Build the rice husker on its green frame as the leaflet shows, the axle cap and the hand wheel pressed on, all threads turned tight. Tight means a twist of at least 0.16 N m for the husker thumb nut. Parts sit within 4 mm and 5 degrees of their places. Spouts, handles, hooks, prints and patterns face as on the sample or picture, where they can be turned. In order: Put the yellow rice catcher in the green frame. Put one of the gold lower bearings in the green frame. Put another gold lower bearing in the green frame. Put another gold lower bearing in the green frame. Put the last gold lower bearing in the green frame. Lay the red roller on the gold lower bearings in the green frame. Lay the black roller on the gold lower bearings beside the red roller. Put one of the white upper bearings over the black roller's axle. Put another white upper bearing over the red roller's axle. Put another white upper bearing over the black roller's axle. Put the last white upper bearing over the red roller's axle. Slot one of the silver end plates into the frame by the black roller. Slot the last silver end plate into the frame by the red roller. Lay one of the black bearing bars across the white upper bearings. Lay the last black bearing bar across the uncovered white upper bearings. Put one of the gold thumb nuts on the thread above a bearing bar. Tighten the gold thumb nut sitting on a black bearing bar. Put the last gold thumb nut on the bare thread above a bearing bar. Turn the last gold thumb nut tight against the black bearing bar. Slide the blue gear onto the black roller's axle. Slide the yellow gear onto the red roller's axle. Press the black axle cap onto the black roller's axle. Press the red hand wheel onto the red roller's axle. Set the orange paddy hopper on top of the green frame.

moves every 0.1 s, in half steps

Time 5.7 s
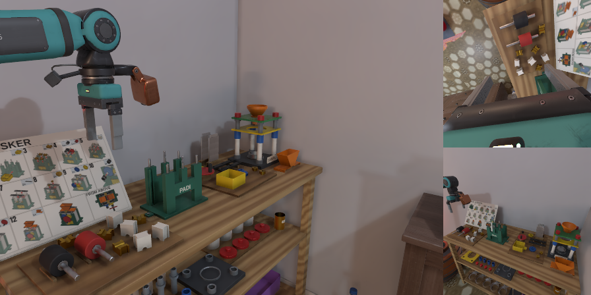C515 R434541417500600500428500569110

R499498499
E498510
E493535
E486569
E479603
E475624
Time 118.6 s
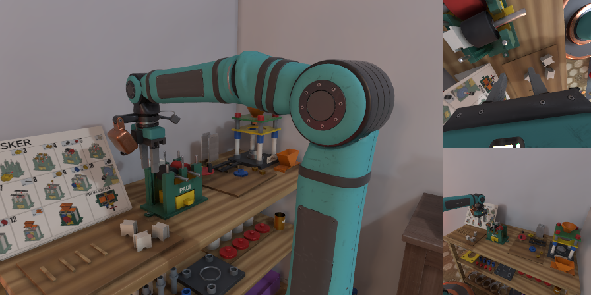C515 R448574461500600501567501426045

R504560381499510501500
R505564384497510500500
R506568386498510499500
R506570390499510502500
R505570399499510502500
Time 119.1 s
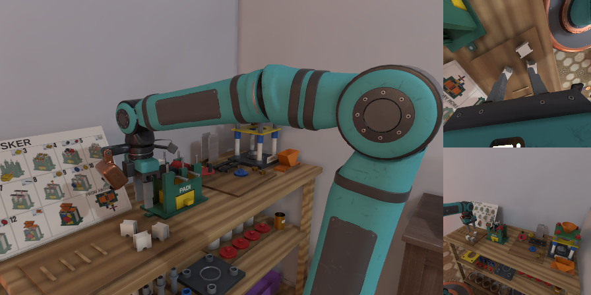C515 R448589436500600501561501421045

R504558417499508502500
R502544441499506502500
R501524468499504502500
hold
hold
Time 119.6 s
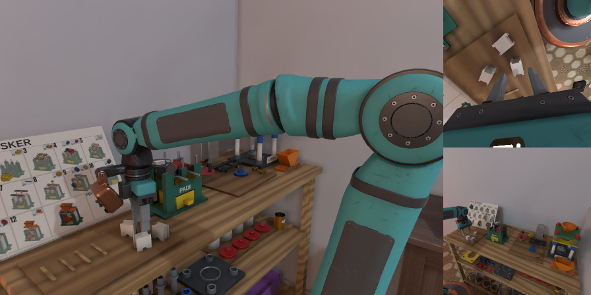C515 R449597426500600500558500419045

hold
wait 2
R501516498
R501532498
R501546498
R501540498
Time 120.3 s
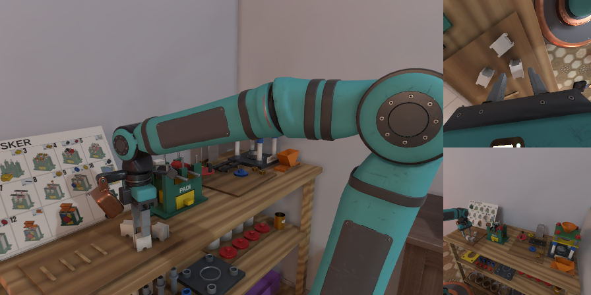C515 R449602426500600500558500419045

R501526498
R501512498
hold
R501498498500500500460
R503498500500500500460
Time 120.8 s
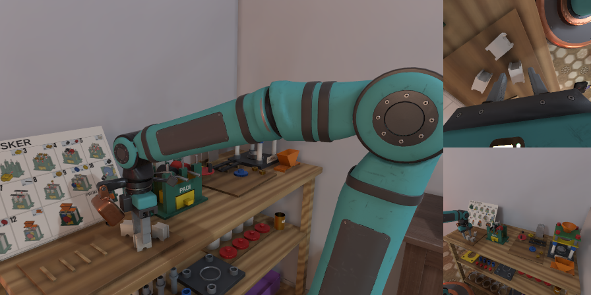C515 R449605426500600500558500419042

R503498500500500500460
R503498500500500500475
hold
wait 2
R500480500
R500462500
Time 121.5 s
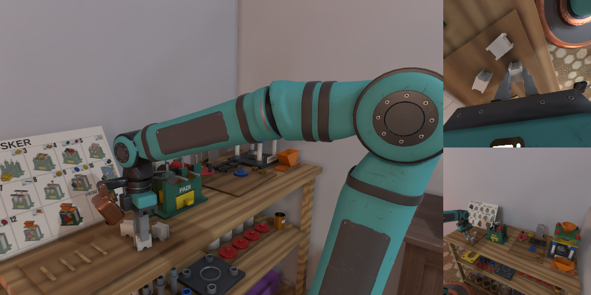C515 R449604426500600500558500419024

R496438509
R492426519500498500500
R485412541500496500500
R481404558501494498500
R481400573501494498500
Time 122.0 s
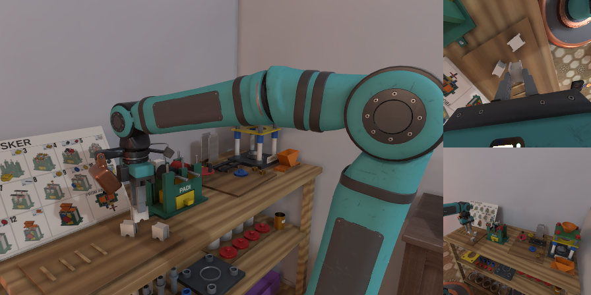C515 R446586434500600500560500420024

R486402582501494498500
R492408590500492500500
R499412596500492500500
R508422603500492500500
R513428607503494500500
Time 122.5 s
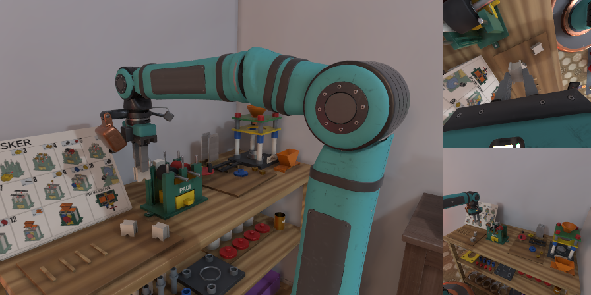C515 R445567455500600499565500424024

R521440612503494500500
R527446613503492500500
R534458617500492500500
R536466618500492500500
R539478620501492499500
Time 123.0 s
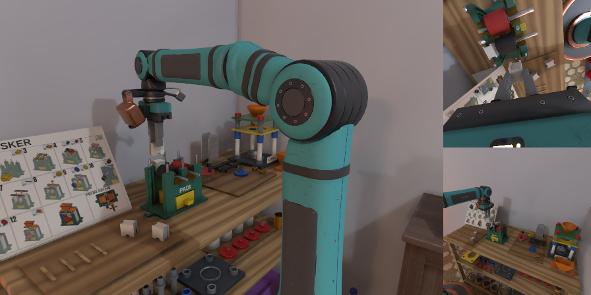C515 R451557481499600499569500428024

R538486621501490499500
R535498617501490499500
R530506609501490499500
R516516588501490499500
R502524564501490499500
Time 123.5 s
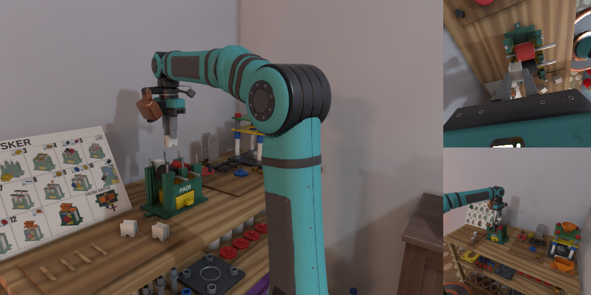C515 R457558505500600500574500433024

R494540535
R495554515501496501500
R497558503
R499550498
R500530497
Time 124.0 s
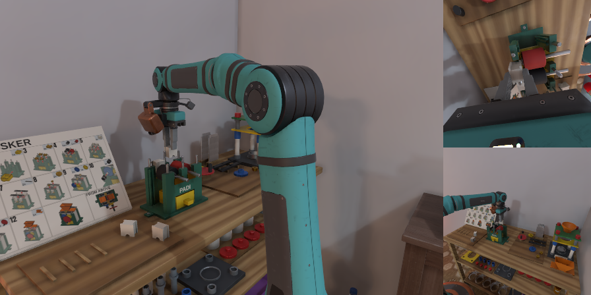C515 R456569508500600500576500435024

hold
hold
hold
R500506497
R500512497
R502516496
